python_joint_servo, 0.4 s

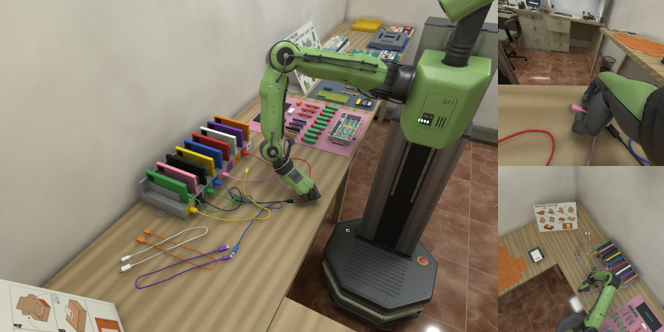R joints -57 124 105 40 76, 331 -285 8, -37 14 -92, 36 93 0, 13, tips 17 27 107, 17 67 107, 6 44 74, -10 40 66. Torso joints 611. Base. Camera 1116 -24 789, -65 -42 -63, -52 85 -2
arm.servo_j([-1.002, 2.168, 1.827, 0.698, 1.332])
arm.gripper.move(0.013)
arm.move_thumb(0.017, 0.027, 0.107)
arm.move_index(0.017, 0.067, 0.107)
arm.move_middle(0.006, 0.044, 0.074)
arm.move_ring(-0.010, 0.040, 0.066)
torso.move(0.611)
base.move(0.000, 0.000, 0.000)

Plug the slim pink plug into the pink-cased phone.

arm.servo_j([-1.015, 2.140, 1.864, 0.616, 1.304])
arm.move_thumb(0.017, 0.028, 0.107)
